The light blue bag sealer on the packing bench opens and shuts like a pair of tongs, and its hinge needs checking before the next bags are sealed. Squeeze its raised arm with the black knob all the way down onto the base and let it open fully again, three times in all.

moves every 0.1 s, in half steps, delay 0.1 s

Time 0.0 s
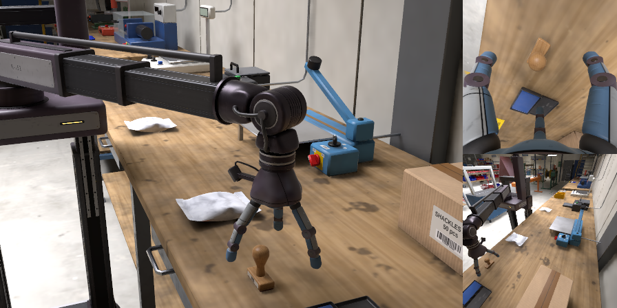C520 R520615446500600500593500537142t500418647i571541647m429541647e501554461

hold
R500494500
R500480500e500480500
R500462500e500464500
R500448500e500452500
R500446500e500446500
R500456500e500456500
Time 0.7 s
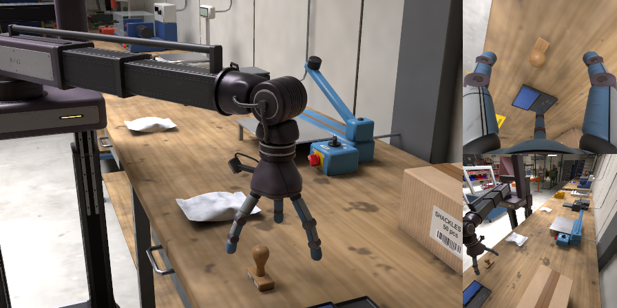C520 R520609446500600500593500537142t500418647i571541647m429541647e501546461

R500474500
hold
R500500500
hold
hold
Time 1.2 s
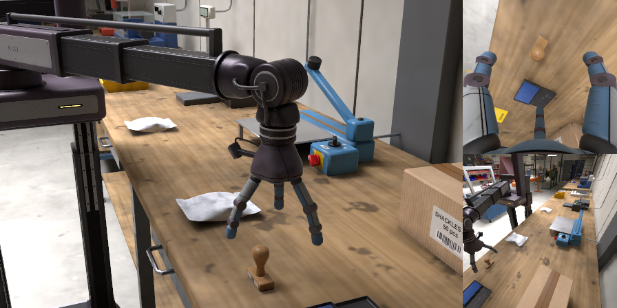C520 R520604446500600500593500537142t500418647i571541647m429541647e501543461

R502500511498498497500t500503500i498499500m502499500
R502500522493498493500t500508500i493496500m507496500
R503498540489496486500t500512500i490494500m510494500
R505496553485494479500t500511500i491495500m509495500
R507492569482492474500t500508500i491495500m509495500
R509488579477490470500t500506500i491495500m509495500
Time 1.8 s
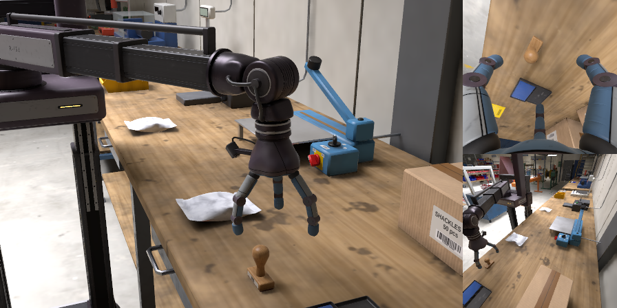C520 R521604453509599493592494540123t500431647i560535647m440535647e494543474

R510480590475488466500t500505500i491495500m509495500
R511474594475488464500t500505500i491495500m509495500
R510468597477488462500t500506500i491495500m509495500
R510464600477486462500t500507500i491495500m509495500
R509458607477486462500t500508500i490494500m510494500
